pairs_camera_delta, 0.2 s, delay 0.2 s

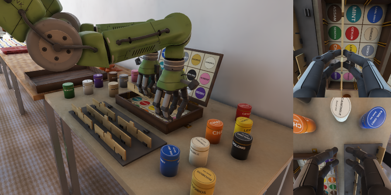R 75 53 644, -1 92 40, -77 24 -59, 18, tips 18 -18 147, 18 17 146, -18 17 146, -18 -17 146. L 8 -17 866, -5 92 40, 77 -22 60, 0, tips 18 7 146, 18 -7 146, -18 -7 146, -18 7 146. Base. Camera 1189, 1 -92 -39

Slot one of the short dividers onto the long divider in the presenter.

R: position x=-81 y=+1 z=+27 rotation rx=-0.6 ry=+0.0 rz=-0.2 grip=-1 thumb thumb_x=+0 thumb_y=+0 thumb_z=+0 index index_x=+0 index_y=-1 index_z=+0 middle middle_x=+0 middle_y=+0 middle_z=+0 ring ring_x=+0 ring_y=+0 ring_z=+0 | L: position x=-1 y=+5 z=+2 rotation rx=+0.0 ry=+0.7 rz=+0.3 thumb thumb_x=+0 thumb_y=-15 thumb_z=-8 index index_x=+0 index_y=+22 index_z=-12 middle middle_x=+0 middle_y=+23 middle_z=-12 ring ring_x=+0 ring_y=-22 ring_z=-12 | base forward=+0 left=+0 turn_left=+0.0
